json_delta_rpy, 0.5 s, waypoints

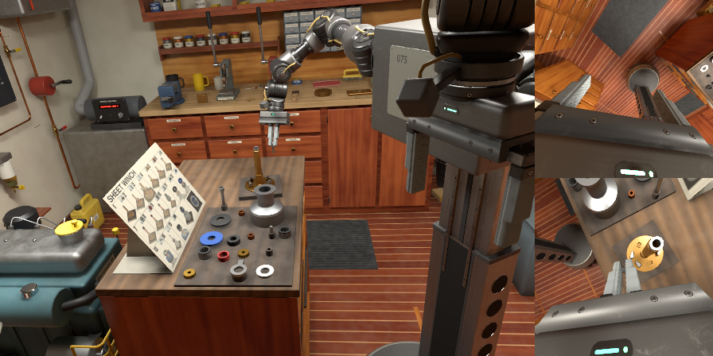R 228 -664 195, 31 36 -88, 75 -66 0, 9. L 466 428 543, 0 0 -100, 0 -100 0, 110. Base. Camera 772 694 771, -31 -84 -44, -92 39 -9

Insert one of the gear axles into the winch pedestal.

{"right": {"position": {"x": 40.5, "y": -49.3, "z": -87.2}, "rotation": {"roll": -0.7, "pitch": 0.3, "yaw": 4.9}, "grip": 0.00}, "left": {"position": {"x": 0.9, "y": 0.0, "z": -0.5}, "rotation": {"roll": 0.0, "pitch": 0.1, "yaw": 0.0}}}
